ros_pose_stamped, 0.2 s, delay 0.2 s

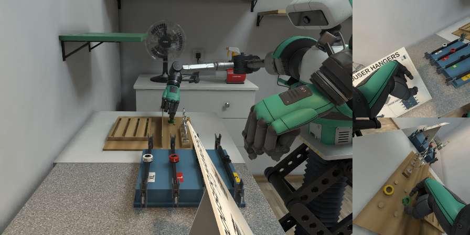R 517 -309 34, 17 0 -99, 0 100 0, 18, tips 15 24 124, 15 69 125, 7 43 74, -10 40 66, -21 39 60. L 381 477 217, 3 -25 -97, -100 2 -4, 12, tips 15 -28 124, 15 -66 125, 7 -43 74, -10 -41 66, -21 -40 59. Base. Camera 553 926 421, -4 -95 -30, -100 4 2
right_pose: {position: {x: 0.5165, y: -0.3093, z: 0.0336}, orientation: {x: 0.001, y: 0.996, z: 0.002, w: 0.086}}
right_gripper: {position: 0.0176}
right_thumb: {thumb_x: 0.0148, thumb_y: 0.0235, thumb_z: 0.1243}
right_index: {index_x: 0.0152, index_y: 0.0691, index_z: 0.1252}
right_middle: {middle_x: 0.0065, middle_y: 0.0431, middle_z: 0.0743}
right_ring: {ring_x: -0.0097, ring_y: 0.0403, ring_z: 0.0661}
right_little: {little_x: -0.0215, little_y: 0.0391, little_z: 0.0599}
left_pose: {position: {x: 0.3809, y: 0.4765, z: 0.2174}, orientation: {x: 0.692, y: -0.711, z: 0.103, w: 0.077}}
left_gripper: {position: 0.0123}
left_thumb: {thumb_x: 0.0150, thumb_y: -0.0276, thumb_z: 0.1245}
left_index: {index_x: 0.0152, index_y: -0.0664, index_z: 0.1252}
left_middle: {middle_x: 0.0065, middle_y: -0.0434, middle_z: 0.0738}
left_ring: {ring_x: -0.0097, ring_y: -0.0407, ring_z: 0.0662}
left_little: {little_x: -0.0209, little_y: -0.0395, little_z: 0.0591}
base: {forward: 0.0000, left: 0.0000, turn_left: 0.000}

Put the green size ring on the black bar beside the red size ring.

right_pose: {position: {x: 0.5167, y: -0.3094, z: 0.0233}, orientation: {x: 0.000, y: 0.996, z: -0.002, w: 0.087}}
right_gripper: {position: 0.0124}
right_thumb: {thumb_x: 0.0148, thumb_y: 0.0250, thumb_z: 0.1243}
right_index: {index_x: 0.0152, index_y: 0.0658, index_z: 0.1255}
right_middle: {middle_x: 0.0065, middle_y: 0.0433, middle_z: 0.0738}
right_little: {little_x: -0.0216, little_y: 0.0396, little_z: 0.0594}
left_pose: {position: {x: 0.3810, y: 0.4766, z: 0.2177}, orientation: {x: 0.692, y: -0.711, z: 0.103, w: 0.077}}
left_gripper: {position: 0.0125}
left_thumb: {thumb_x: 0.0152, thumb_y: -0.0277, thumb_z: 0.1245}
left_index: {index_x: 0.0150, index_y: -0.0663, index_z: 0.1250}
left_middle: {middle_x: 0.0064, middle_y: -0.0436, middle_z: 0.0738}
left_ring: {ring_x: -0.0097, ring_y: -0.0407, ring_z: 0.0658}
left_little: {little_x: -0.0215, little_y: -0.0395, little_z: 0.0584}
base: {forward: 0.0000, left: 0.0001, turn_left: 0.000}
